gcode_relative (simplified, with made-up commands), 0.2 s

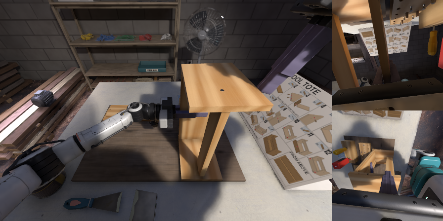R 375 -209 388, -1 28 -96, -100 8 3, 0. L 501 -143 199, -1 -100 2, 100 -1 -1, 14. Base. Head 0 43. Camera 151 0 528, 73 0 -68, 0 -100 0

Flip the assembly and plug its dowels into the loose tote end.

T1 G91 G1 X-2.8 Y34.7 Z15.0 A-3.3 B-1.1 C2.3 S0.0
T2 G91 G1 X0.0 Y0.0 Z0.0 A0.0 B0.0 C0.0 S0.0
